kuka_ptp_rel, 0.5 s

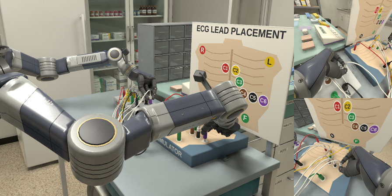R joints 54 75 -73 54 110 -63 -7, 632 -297 80, -8 61 -79, 99 14 1, 0, tips 14 35 124, 16 57 126, 7 44 67, -10 42 60, -21 40 54. L joints 31 71 -68 59 94 -54 13, 654 68 79, -16 -62 -76, -97 26 -1, 0, tips 15 -36 124, 16 -57 125, 6 -44 64, -10 -42 57, -22 -41 52. Torso joints 527. Base. Camera 108 -844 422, 48 82 -31, 86 -51 -1

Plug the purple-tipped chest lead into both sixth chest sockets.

R: PTP_REL {A1 -0.35, A2 -0.60, A3 0.01, A4 -0.59, A5 -0.21, A6 0.25, A7 -0.61}
R: GRIP(0.0)
R: SET_thumb({thumb_x 0.2, thumb_y 2.3, thumb_z -1.7})
R: SET_index({index_x 1.1, index_y -3.2, index_z -1.2})
R: SET_middle({middle_x 0.0, middle_y 1.2, middle_z -2.8})
R: SET_ring({ring_x 0.2, ring_y 0.7, ring_z -2.5})
R: SET_little({little_x -0.4, little_y 0.8, little_z -1.8})
L: PTP_REL {A1 -0.23, A2 -0.55, A3 0.06, A4 -0.63, A5 -0.03, A6 0.24, A7 -0.76}
L: GRIP(0.3)
L: SET_thumb({thumb_x 1.0, thumb_y -0.3, thumb_z -0.1})
L: SET_index({index_x 0.5, index_y 1.2, index_z -1.1})
L: SET_middle({middle_x 0.1, middle_y -1.6, middle_z -0.9})
L: SET_ring({ring_x 0.1, ring_y -1.0, ring_z -2.0})
L: SET_little({little_x -1.0, little_y -1.2, little_z -1.5})
